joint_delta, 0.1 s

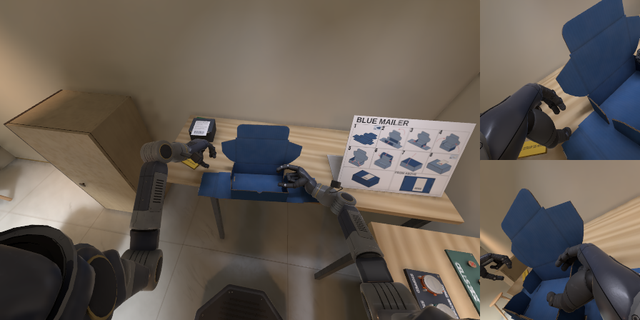R joints 38 29 -49 50 119 -59 -30, 560 -78 72, -10 98 -18, 99 12 11, 49, tips 15 15 124, 24 78 125, 6 78 125, -10 40 67, -22 39 59. L joints 34 23 -25 95 36 -72 -14, 556 211 125, 16 -26 -95, -96 20 -21, 32, tips 15 -23 125, 23 -70 125, 7 -70 125, -10 -41 66, -21 -40 59. Torso joints 627. Base. Camera 108 13 666, 65 11 -75, 16 -99 0

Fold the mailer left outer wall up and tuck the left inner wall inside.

R490501503481507498494499t493500499i500500500m497499499r500500500l500501499 L546427514519588539348501t500500500i500500500l500500500 B500500500
